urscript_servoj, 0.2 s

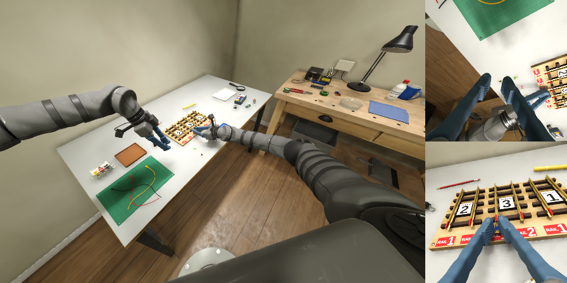R joints 57 30 -79 65 -78 6 -40, 771 -90 33, 71 59 -38, 64 -77 0, 6. L joints 96 34 -101 93 -96 77 -57, 560 70 164, 0 -35 -94, 100 0 0, 19. Camera 98 -21 627, 67 -18 -72, -26 -97 0
servoj([0.9934, 0.5218, -1.3841, 1.1307, -1.3628, 0.1132, -0.6936]) # right
rq_move(242) # right
servoj([1.6673, 0.5932, -1.7577, 1.6251, -1.6763, 1.3416, -0.9913]) # left
rq_move(215) # left

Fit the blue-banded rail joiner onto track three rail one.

servoj([0.9944, 0.5150, -1.3827, 1.1228, -1.3628, 0.1152, -0.6953]) # right
rq_move(255) # right
